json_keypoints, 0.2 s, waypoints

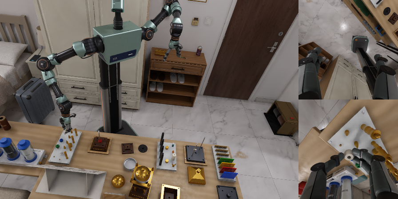R 162 -543 92, 5 -19 -98, 98 22 0, 18, tips 0 -18 145, 12 17 146, -12 17 147. L 313 326 581, 0 0 -100, 0 -100 0, 126, tips 0 75 145, 12 -74 147, -12 -74 147. Base. Camera 1280 -697 1377, -56 49 -67, 59 80 9
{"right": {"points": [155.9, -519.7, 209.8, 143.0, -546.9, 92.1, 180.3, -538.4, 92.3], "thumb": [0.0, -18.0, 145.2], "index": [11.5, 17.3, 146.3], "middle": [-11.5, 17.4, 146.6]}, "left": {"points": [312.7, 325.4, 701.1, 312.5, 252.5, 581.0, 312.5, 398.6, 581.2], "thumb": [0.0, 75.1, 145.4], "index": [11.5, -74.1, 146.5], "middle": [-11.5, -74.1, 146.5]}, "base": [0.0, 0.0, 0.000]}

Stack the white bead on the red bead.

{"right": {"points": [192.9, -500.7, 245.2, 187.0, -526.3, 127.5, 209.9, -521.1, 127.6], "thumb": [0.0, -12.5, 143.4], "index": [11.5, 13.3, 144.9], "middle": [-11.5, 11.9, 145.1]}, "left": {"points": [313.1, 325.6, 701.0, 313.0, 252.7, 581.0, 313.0, 398.8, 581.1]}}
